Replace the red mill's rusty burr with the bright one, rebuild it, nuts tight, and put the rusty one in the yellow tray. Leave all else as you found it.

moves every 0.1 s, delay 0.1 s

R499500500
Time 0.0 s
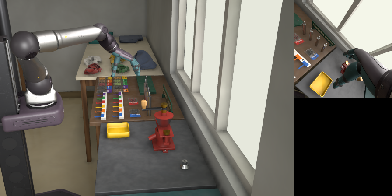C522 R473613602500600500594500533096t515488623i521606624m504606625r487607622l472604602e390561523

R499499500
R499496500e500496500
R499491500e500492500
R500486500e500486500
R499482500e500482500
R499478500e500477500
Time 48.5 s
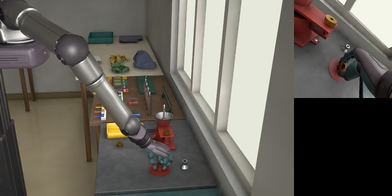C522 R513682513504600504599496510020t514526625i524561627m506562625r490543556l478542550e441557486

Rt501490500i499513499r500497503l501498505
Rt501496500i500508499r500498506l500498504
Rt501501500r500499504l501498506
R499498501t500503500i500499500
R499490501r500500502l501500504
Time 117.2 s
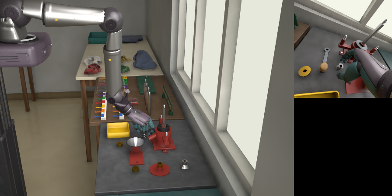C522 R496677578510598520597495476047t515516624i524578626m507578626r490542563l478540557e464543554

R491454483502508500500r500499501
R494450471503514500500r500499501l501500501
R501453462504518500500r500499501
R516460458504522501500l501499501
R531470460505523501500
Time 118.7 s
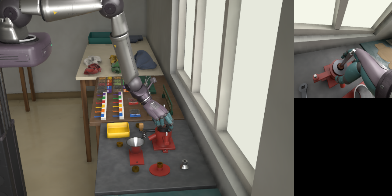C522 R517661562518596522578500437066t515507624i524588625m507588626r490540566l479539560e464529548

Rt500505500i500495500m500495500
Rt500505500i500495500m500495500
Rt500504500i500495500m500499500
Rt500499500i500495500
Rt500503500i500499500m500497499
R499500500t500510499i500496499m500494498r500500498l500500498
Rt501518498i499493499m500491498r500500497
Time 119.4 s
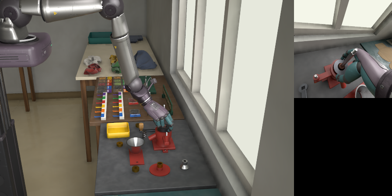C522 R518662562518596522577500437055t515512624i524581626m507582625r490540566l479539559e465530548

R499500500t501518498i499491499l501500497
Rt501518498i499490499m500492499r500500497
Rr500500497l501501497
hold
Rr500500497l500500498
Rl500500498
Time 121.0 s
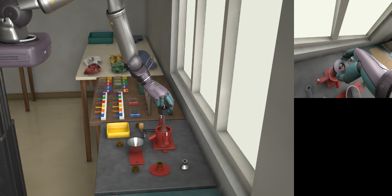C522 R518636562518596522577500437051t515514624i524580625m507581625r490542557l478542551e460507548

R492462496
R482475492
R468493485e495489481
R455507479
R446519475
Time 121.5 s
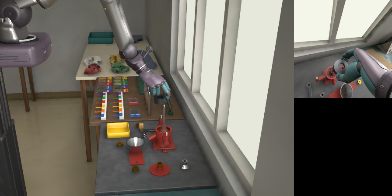C522 R511625560518596522577500437051t515514624i524580625m507581625r490543556l478542551e455494547

R442527475
R442533476
R443538477
R445542477
R448545478
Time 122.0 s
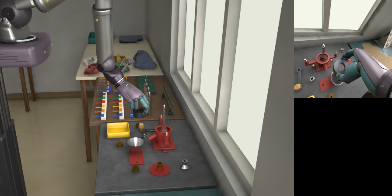C522 R488638549518596522577500437051t515514624i524580625m507581625r490543556l478542551e458502535

R451548479
R454552481
R459555483
R465558485
R474553489
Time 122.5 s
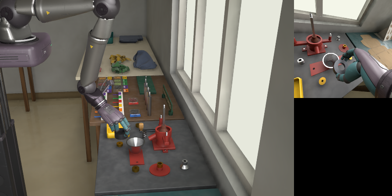C522 R470659541518596522578500437051t515514624i524580625m507581625r490543556l478542551e463527526

R482544493
R490531496t503517497i499490499
R495520498
R498511499
R499505500
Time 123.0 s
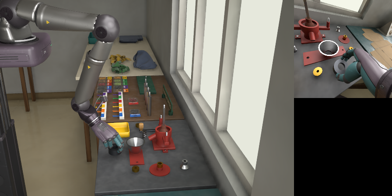C522 R464675538518596522577500437051t516514624i524580625m507581625r490543556l478542551e462546525

hold
hold
hold
R500505499499500500500
R501511498t501513498i499492499m500494499
R500511498t500504500i500497500m500498500
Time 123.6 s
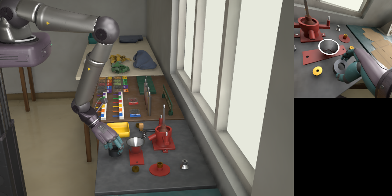C522 R464677538518596522577500437051t516514624i524580625m507581625r490543556l478542551e462548525

R500507499t500499500i500501500m500501500
Rt500497500i500503500m500503500
Rt500496500i500505500m500505500
Rt500487500i500513500m500512500r500498504l500499504
Rt499489500i500509500m500509500r500499503l500499503
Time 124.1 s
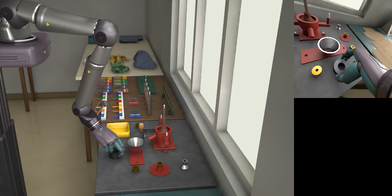C522 R464680538518596521577500437060t516510624i524585625m507585625r490543556l478542551e462551526

Rt499493500r500498507l501498506
Rr500499504l500499503
R498494499r500500504l500500503
R497486497r500500502l500500502
R502476498t500512500i500488500m500488500r500499503l501499503
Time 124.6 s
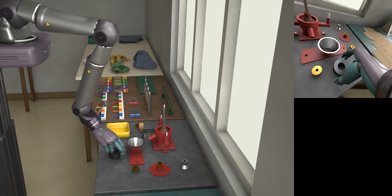C522 R464679538518596521577500437077t515501624i524592625m507592625r490541563l478540557e462551526

R512467501i500487500l501499502e504465498
R527464508t500511500i500488500m500488500e504459502
R540465514t500510500i500488500m500488500
R550469520t500510500i500495500m500493500
R557474523t500509500i500495500m500495500
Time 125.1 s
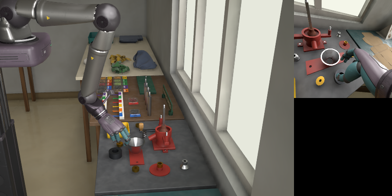C522 R473666540518596521577500437045t515515625i524575625m507576625r490540566l479539559e463537526

R559478526t500499500
R560482526t500503499i499494499m500495499r500500499l500500499
R561485527t500501500i500499500m500499500r500500501l500501500
R561488528t500508499i500498500m500497499r500500499l500500499
R558492527501500499500t500502500m500499500r500500501l500500501
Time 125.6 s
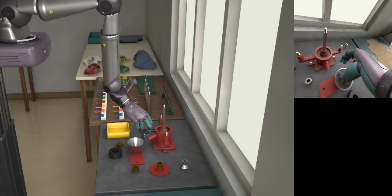C522 R498658551518596521577500437034t515522624i523571625m507571625r490540566l479539559e464525535

R552497526t500507499i500496500m500496500r500500499l500500499
R541502521t500498500i500501500m500501500r500500501l500500501
R526508515i500501500m500502500
R514510510500500500500t500502500i500496500m500496500
R506511506t500503500i500496500m500496500
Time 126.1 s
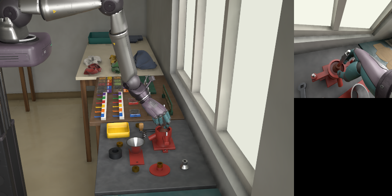C522 R516659561518596522577500437031t515524624i524570625m507570625r490540566l478539560e464526546

R503508503i500495500
Rt500503500i500495500m500496500
hold
Rt500503500i500495500m500496500
Rt499503500i500495500m500496500
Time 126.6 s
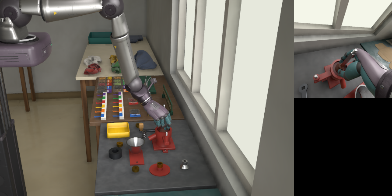C522 R518662562518596522577500437019t516529624i524562625m507563625r490540566l478539560e465530548

Ri500497500m500496500
Rt500498500i500500499m500496500
Rt501503499i499497499m500499499
R499498500t501509498i499495498m499497498r500501498l501500498
R499490500t501511497i499494498r500500497
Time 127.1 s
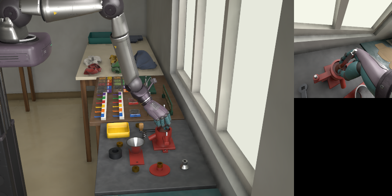C522 R518662562518596522577500437017t515529624i524560625m507561625r490540566l478539560e465529548

R499479500i499494499l501500497
R500466500m500496499r500500497l501500497
R499457499r500500497e495462496
R499452499i499493498r500500497l500500498
R499450499t501510498m500496498r500500497l500500498
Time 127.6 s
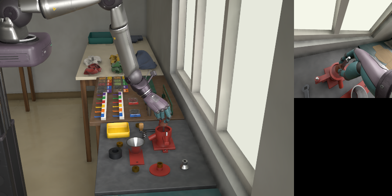C522 R518651562518596522577500437015t515531624i524560626m506561625r491540562l479539556e464521548

R499450500l500500498
R499450500r500500497l500501498
R499451500t501511497m500495498r499501498l500501498
R498454500t501513496i498492497
R491465503r500501499l500501499
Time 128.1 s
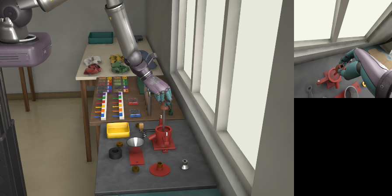C522 R518631562518596522577500437014t515531624i524560626m506561625r490540558l479540552e459502547

R483479507t502514496i498491497m499493497r500501499l500501499
R469498515
R458512521
R450525525i499491497r500501499l500501499
R447532526
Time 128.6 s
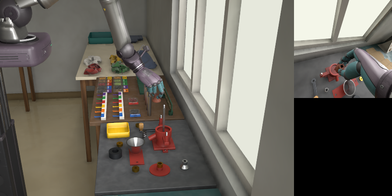C522 R508627568518596522577500437014t515531624i523559626m506560625r490541557l478541551e455494550

R447536527
R447538526e512539520
R448540526e511544523
R448541525e509548526
R450543525e507551528
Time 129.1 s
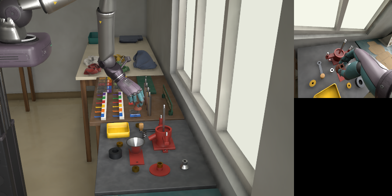C522 R486642579518596522577500437014t515531624i524559626m506560625r490542556l478542551e459508557

R451544525
R453545523
R457544521
R466539515
R477531510
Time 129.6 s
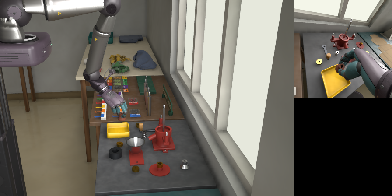C522 R467661588518596522577500437014t515531624i524559626m506560625r490542556l478542551e460530570

R488523504
R495516501
R498509499
hold
R499500499
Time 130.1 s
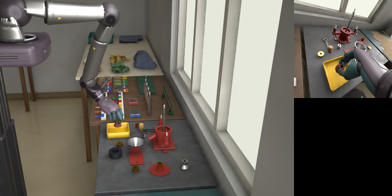C522 R463669590518596522577500437014t515531624i524559626m506560625r490542556l478542551e459541574

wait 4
R500499498
hold
hold
R499505499
R499511499
R498517499
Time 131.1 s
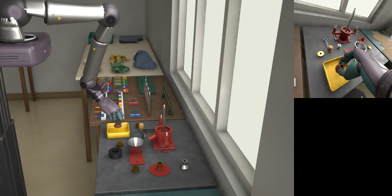C522 R463670590518596522577500437014t515531624i524559626m506560625r490542556l478542551e459541574

R499518499501500499500
R499517499
R499514499t502511497i498493497m500495498r500501500
R499509499t501504499i499498499m500498499
Rt500499500i500501500m500501500r500499500
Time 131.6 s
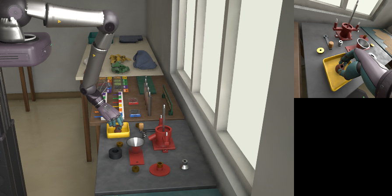C522 R463677590519596523577500437014t515530624i524559625m506560625r490543556l478542551e457548575

R499501499t500497500i500503500m500503500r500499500
Rt500495500i500505500m500505500
Rt500491500i500512500m500510500r500499504l500498504
Rt500495500i500509500m500508500l500499503
Rr500499507l501498506
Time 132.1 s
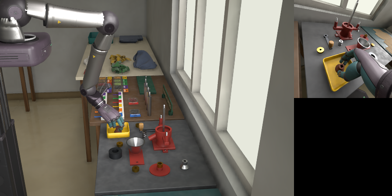C522 R463678590519596523577500437030t515523624i524568626m506568625r491541558l478541552e457549575

Ri500501500l500500503
R498495498r500500504l500500503
R497488496m501500500l500500502
R498481489r500500502l501499503
R501477480500501500500
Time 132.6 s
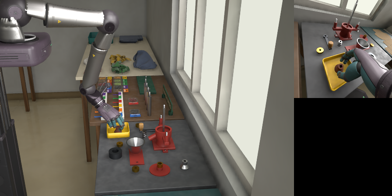C522 R462676589519596523577500437034t515522624i524571626m506571625r491541564l478540558e457548575

R508477467500504500500
R517478455500507500500
R525482446500510500500
R531485443500513500500
R536489444500515500500
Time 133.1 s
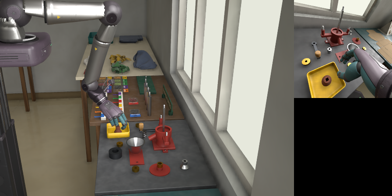C522 R469668574521596521572500431034t515522624i524571626m507571625r491540566l479539559e462539566

R539492446500516500500
R541495448500517500500
R544496449500518500500
R546498451500519500500
R548500453500519500500
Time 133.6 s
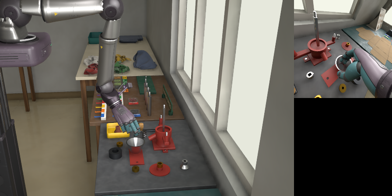C522 R486665552525596516553500415034t515522624i524571626m507571625r491540566l479539559e464532551

R550502455500519500500
R551503456500519500500e500507476
R552505458500518500500
R553506460500517500500
R554507461500516500500
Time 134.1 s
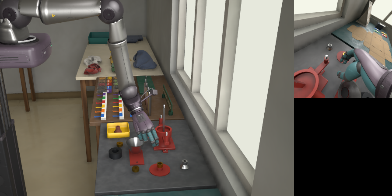C522 R508667534528596508529500404034t515522624i524571626m507571625r491540566l479539559e465533541

R554509463500514500500
R553510466500511500500
R550511469500508500500
R541511476
R528510483
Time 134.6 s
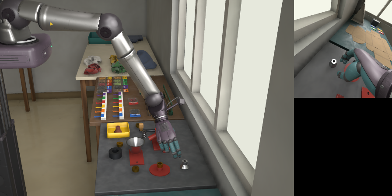C522 R530671520528596504512500401034t515522624i524571626m507571625r491540566l479539559e464546533

R515507491
hold
hold
R500500500
hold
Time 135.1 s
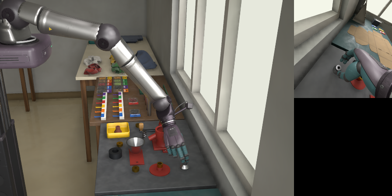C522 R536674517528596503511500401034t515522624i524571626m507571625r491540566l479539559e462555532

hold
R500505501
R502511501500501500500t500505500i500494499m500496500
R503515501i500494499
R503513501i500495500m500496500
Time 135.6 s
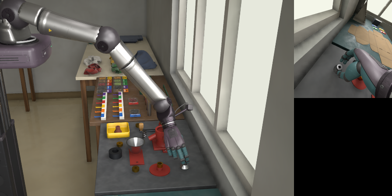C522 R537676517528596503510500401029t515524624i524568625m507569625r491540566l479539559e461558532

R502509501t500504500i500496500m500496500
Rt500504500m500496500
Ri500495500m500496500
Rt500504500m500496500
Rt500504500i500496500m500496500
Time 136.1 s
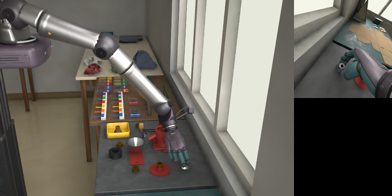C522 R538679517528596503510500401018t515530624i524562625m507563625r491540566l479539559e459564534

Rt500499500i500501500m500495500
Rt501504499i499498499m500499499
Rt501510497i499495498m499498498r500500498l500500498
R499494500t501512496m499498498r500500497
R499484499t500509498i499496499l501500497
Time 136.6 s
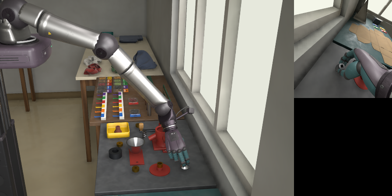C522 R538679517528596503510500401015t515531624i524561625m506561625r491540565l479539558e459564534

R499468501500498500500t501509498i499495499m500497499r499500497
R497452504500494500500t501508498r499500497l501501498
R495442509500488500500t501509498i499494499m500496499l500500498
R491440515500482500500t501511497i499493498m500495498r500500497l500500498
R488444520500478500500t501512496i499492497l500500498
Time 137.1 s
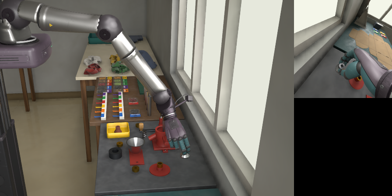C522 R537664519528596505518500402014t515532624i524561626m506561625r490540561l479540555e463547531

R487450524500477500500t501513496m500495498r500501497l500501498
R486456527500476500500l500501498
R485461528500476500500i498493498r500501498l500501498
R485464530500476501500r500501498
R485466532500476501500
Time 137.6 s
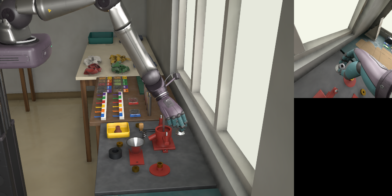C522 R532644530525596514550500413014t514532624i524561625m506561625r490541557l478541552e463520532

R484468534500476500500
R483469537500476500500r500502499l500501499
R482470541501476500500
R480470547501476500500
R479474549500479500500
